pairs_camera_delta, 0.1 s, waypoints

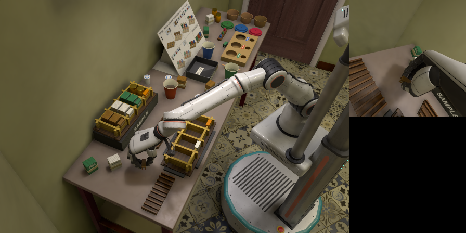R -137 204 1316, -2 66 75, -100 2 -4, 12, tips 21 49 177, 33 83 178, 9 83 178, -14 57 86, -30 57 78. Base. Camera 1188, 1 -67 -75

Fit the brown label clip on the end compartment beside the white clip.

position x=+23 y=-26 z=-24 rotation rx=+0.1 ry=+0.1 rz=-0.2 grip=-12 thumb thumb_x=+1 thumb_y=+12 thumb_z=-3 index index_x=-1 index_y=-7 index_z=-2 middle middle_x=+0 middle_y=-6 middle_z=-2 ring ring_x=+0 ring_y=+1 ring_z=-3 little little_x=+0 little_y=+1 little_z=-2 | base forward=+0 left=+1 turn_left=+0.0
